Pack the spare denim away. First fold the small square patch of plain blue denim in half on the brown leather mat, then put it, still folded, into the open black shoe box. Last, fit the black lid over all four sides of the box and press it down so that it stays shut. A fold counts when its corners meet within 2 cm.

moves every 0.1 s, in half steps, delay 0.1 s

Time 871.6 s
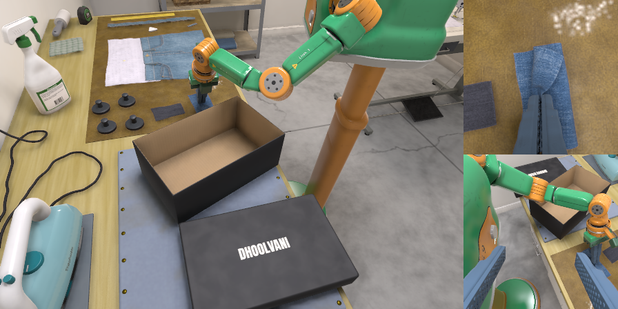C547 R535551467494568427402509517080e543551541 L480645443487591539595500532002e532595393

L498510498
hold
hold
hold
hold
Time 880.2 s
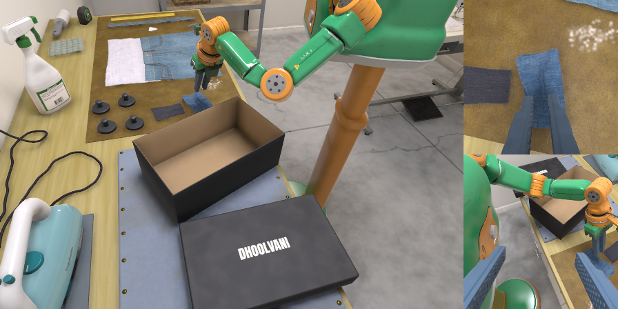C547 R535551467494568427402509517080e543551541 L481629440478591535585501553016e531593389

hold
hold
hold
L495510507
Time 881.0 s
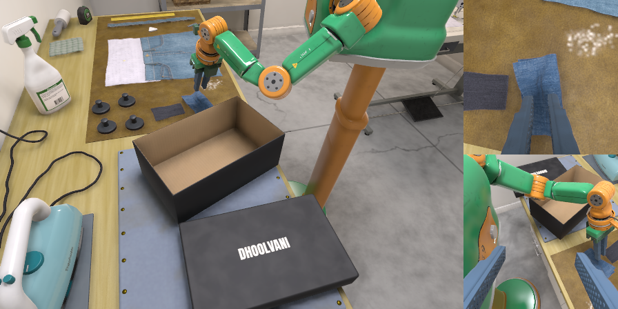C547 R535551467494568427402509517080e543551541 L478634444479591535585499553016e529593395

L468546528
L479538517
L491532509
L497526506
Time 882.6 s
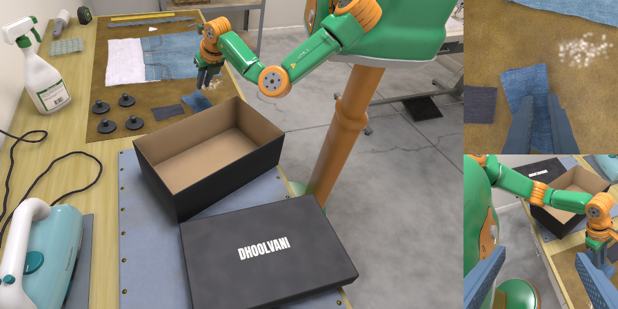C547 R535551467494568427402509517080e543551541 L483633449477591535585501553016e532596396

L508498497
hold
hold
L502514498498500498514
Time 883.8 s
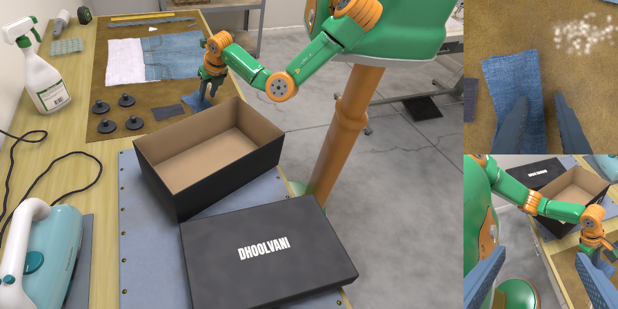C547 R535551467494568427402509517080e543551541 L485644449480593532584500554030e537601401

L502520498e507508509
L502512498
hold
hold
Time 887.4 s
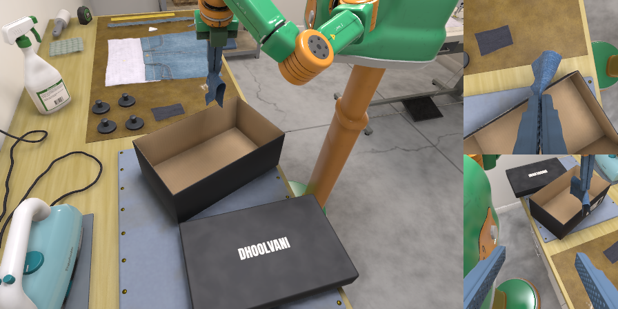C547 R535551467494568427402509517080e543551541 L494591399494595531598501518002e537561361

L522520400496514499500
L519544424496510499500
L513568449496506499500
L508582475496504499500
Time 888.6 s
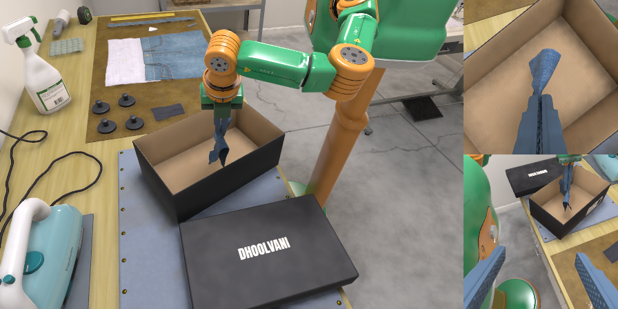C547 R535551467494568427402509517080e543551541 L498615375498596529600500507002e551562354

hold
L502498502
hold
hold
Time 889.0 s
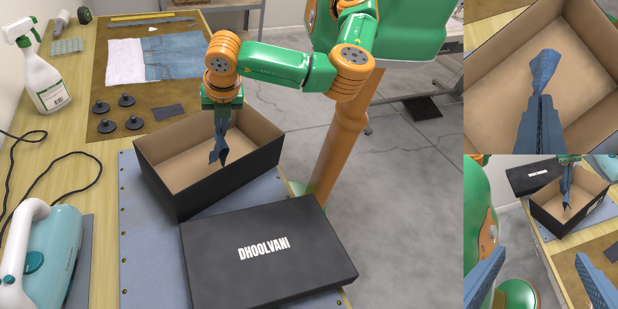C547 R535551467494568427402509517080e543551541 L498615375498596529600500507002e551562354

hold
L506514501501502494500
L508530501502502488500
L510544503501500482500
L510550501499500480500
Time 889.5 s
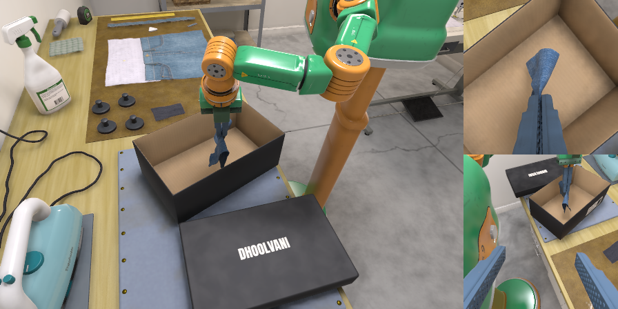C547 R535551467494568427402509517080e543551541 L499618375502595530600495506002e549564355

L502546500500500484500
L490536501499500490500
L478526499
L472520498
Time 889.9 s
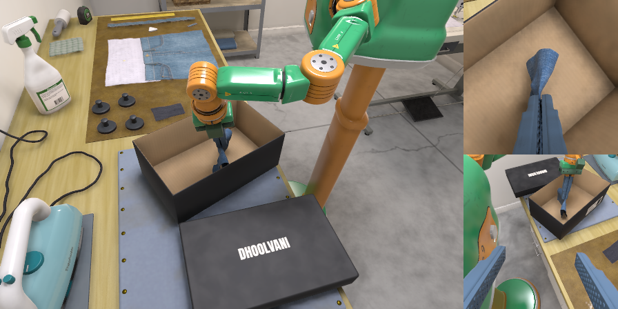C547 R535551467494568427402509517080e543551541 L499628375515594531598483506002e541569360

L470518500499500504500
L470520500499500506500
L472524498499500510500
L474526498496500514500
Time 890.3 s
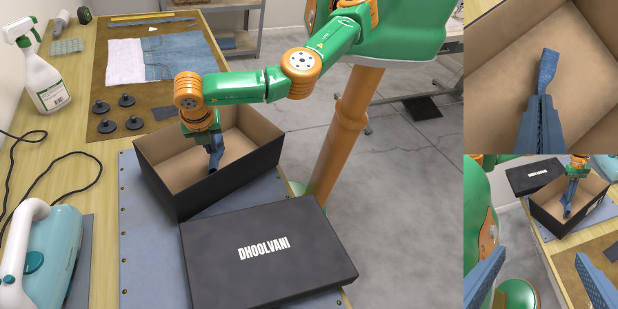C547 R535551467494568427402509517080e543551541 L492633375514594531598484506002e534571366

L478528499498500516500
L484530500498500516500
L490530499498500516500
L494524499498500514500
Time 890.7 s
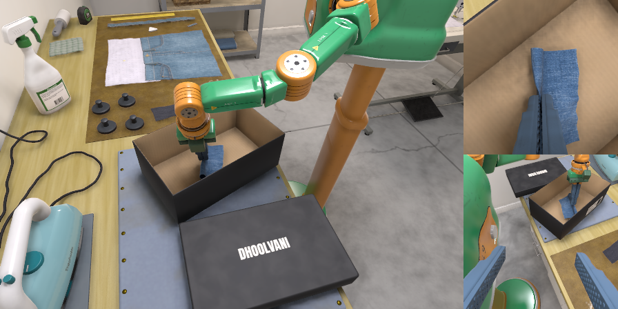C547 R535551467494568427402509517080e543551541 L487639374504595530600494506002e534573367

L498514500
hold
hold
hold
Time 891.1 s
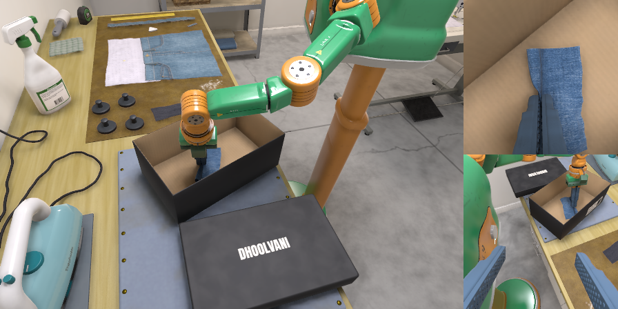C547 R535551467494568427402509517080e543551541 L486642374498596529600500507002e536575365

L500500502500500500514
L496500501
L494498501
L496496501
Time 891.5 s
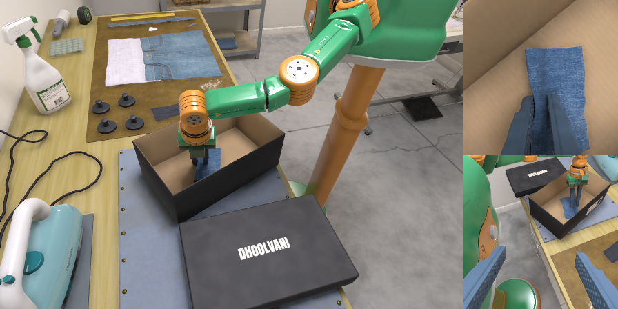C547 R535551467494568427402509517080e543551541 L485643374498596529600500507016e536575366

L500484502
L502468500
L502454500
L504444503
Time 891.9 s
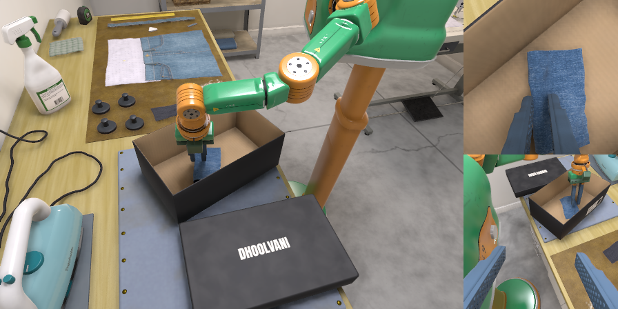C547 R535551467494568427402509517080e543551541 L484638374498596529600500506016e535573366

L504428503
L504416503502500500500
L503410505
L503414505
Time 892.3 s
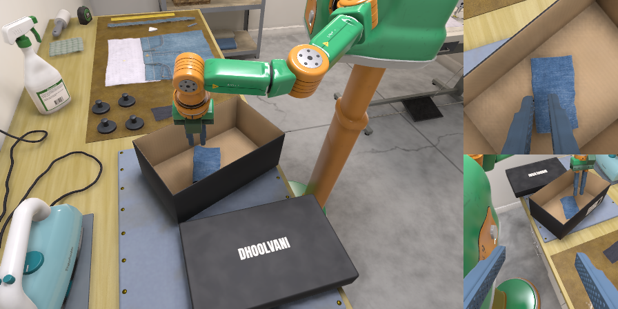C547 R535551467494568427402509517080e543551541 L484619374498596529600500506016e536566363

L504432503
L504454503
L502478502
L502494502
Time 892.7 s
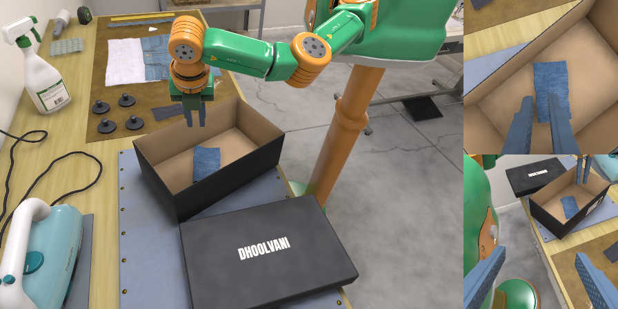C547 R535551467494568427402509517080e543551541 L484609374498596529600500506016e535563363

hold
hold
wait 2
L503498505
Le502492498
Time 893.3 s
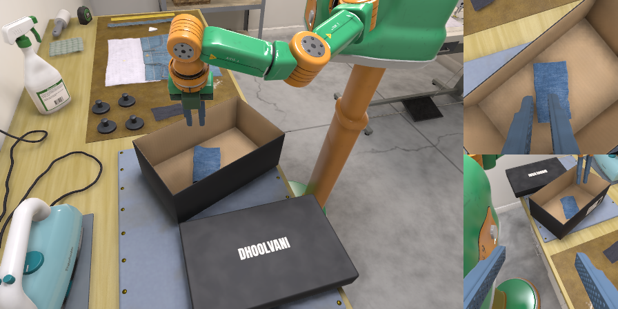C547 R535551467494568427402509517080e543551541 L484609374498596529600500506016e535562363

hold
hold
hold
L511500492494506501540
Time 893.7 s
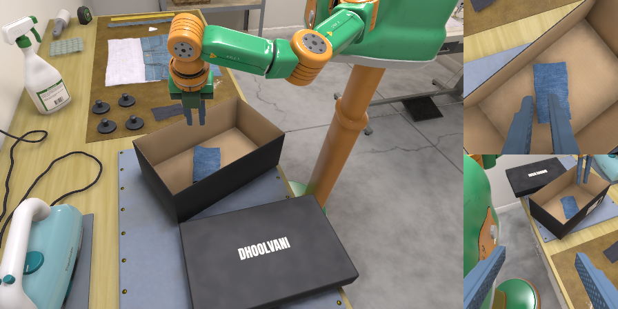C547 R535551467494568427402509517080e543551541 L484609374498596529600500506016e535561363

L519500480487514504540
L524500471483522506539
L529500464479528505500
L530500462477530505500
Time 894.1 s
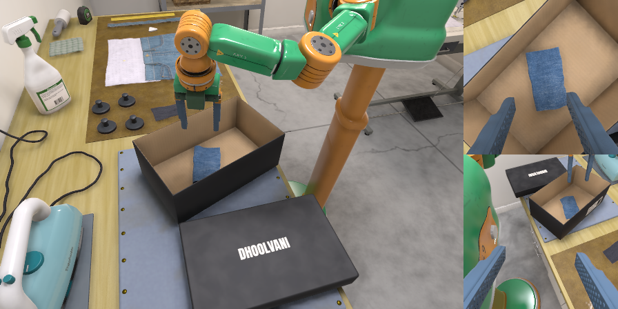C547 R535551467494568427402509517080e543551541 L488609369498598520600503494063e539561360

L528498462477530507500
L524496461475530506500
L522496463475530505500
L519494464477530505500
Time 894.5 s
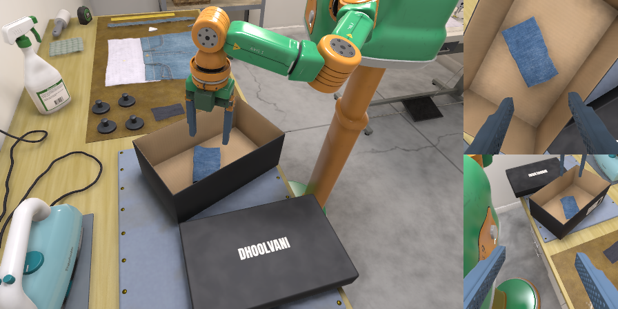C547 R535551467494568427402509517080e543551541 L493608359495600500595505468062e546560356

L517492464477530505500
L515492466477528507500
L513490467477528507500
L511488467475530505500
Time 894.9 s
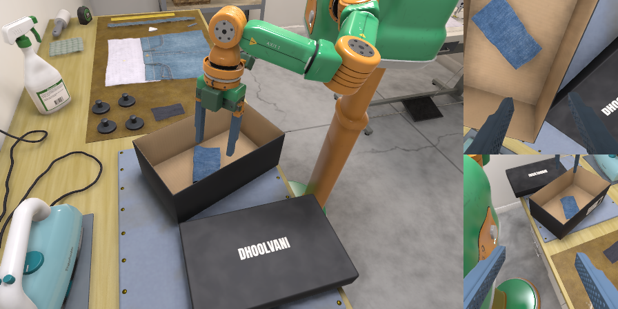C547 R535551467494568427402509517080e543551541 L496607352488598485585502447062e553559353

L509488469475530505500
L506488473477530507500
L504486474477528507500
L501486476477528507500
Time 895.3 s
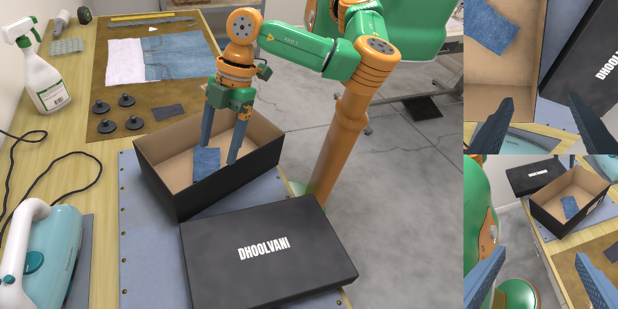C547 R535551467494568427402509517080e543551541 L497604346479594473573496432062e558558352

L501486478477530507500
L501486480477530507500
L498486484477530507500
L498486486477528507500
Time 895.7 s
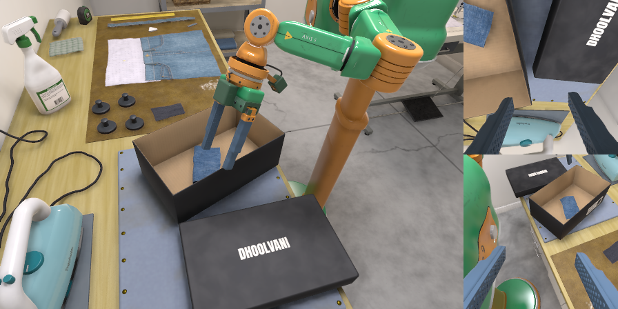C547 R535551467494568427402509517080e543551541 L496601340466586462554485417062e566555351

L500488488475528506500
L501490490475528506500
L510496489475528505500
L524506485473526504500
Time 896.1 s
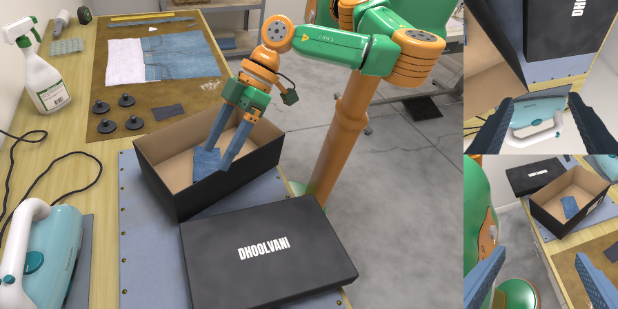C547 R535551467494568427402509517080e543551541 L496599338454577456539473412062e572553351

L541516484469522504500
L551526485467520503500
L552534489467518501500
L551538493467518501500e537498511
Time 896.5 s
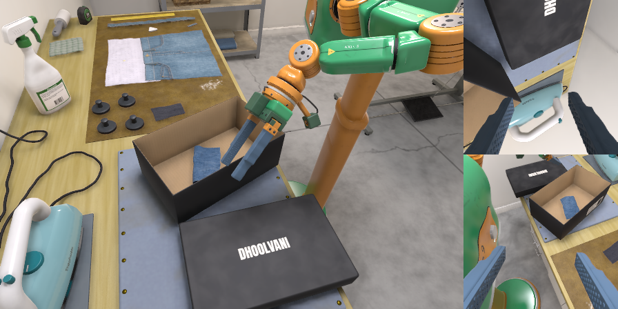C547 R535551467494568427402509517080e543551541 L506605334443563447524451416062e586548354

L549540495467520501500
L549542499465522501500
L550542501465520501500
L548536507467520501500
